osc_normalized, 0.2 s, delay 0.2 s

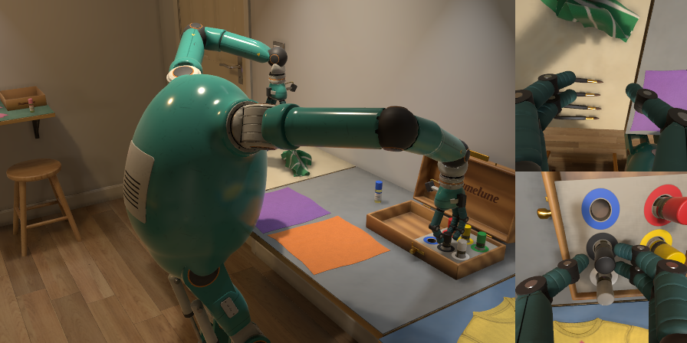R 464 -462 74, 3 0 -100, 100 0 3, 28, tips 0 -23 146, 12 22 147, -12 22 147. L 423 303 202, 0 1 -100, 0 -100 -1, 56, tips 0 37 145, 12 -36 146, -12 -36 146. Base. Camera -611 -1341 796, 46 80 -37, 86 -51 -2

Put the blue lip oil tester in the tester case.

[0.040, 0.160, 0.130, 0.000, 0.000, 0.000, 0.48, 0.000, -0.018, 0.000, 0.000, 0.011, 0.000, 0.000, 0.008, 0.000, 0.000, 0.000, 0.000, 0.000, 0.000, 0.000, 0.12, 0.000, 0.000, 0.000, 0.000, 0.000, 0.000, 0.000, 0.000, 0.000, 0.000, 0.000, 0.000]
